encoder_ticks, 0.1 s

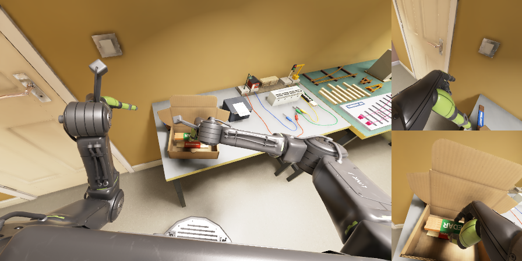R joints 60 19 -84 105 23 -77 102, 476 53 92, 5 35 -94, 99 -14 0, 17, tips 16 24 124, 15 66 126, 6 45 64, -10 42 57, -22 41 52. L joints 21 12 -3 143 -19 -113 80, 449 294 279, 71 -18 -68, -25 -97 -1, 72, tips 15 12 123, 16 -105 124, 6 -44 74, -10 -40 66, -21 -39 60. Torso joints 456. Base. Head 5 52. Camera 98 7 617, 61 5 -79, 8 -100 0
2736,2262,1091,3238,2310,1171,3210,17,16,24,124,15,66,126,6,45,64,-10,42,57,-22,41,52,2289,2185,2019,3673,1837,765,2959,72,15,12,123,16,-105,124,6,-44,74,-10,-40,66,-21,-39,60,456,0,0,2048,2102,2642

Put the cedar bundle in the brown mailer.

2722,2258,1086,3221,2294,1181,3215,2,16,30,123,16,59,125,6,44,65,-10,42,58,-22,41,52,2289,2185,2019,3673,1837,765,2959,71,15,12,123,16,-106,124,6,-43,75,-10,-40,66,-21,-39,60,456,0,0,2048,2101,2642
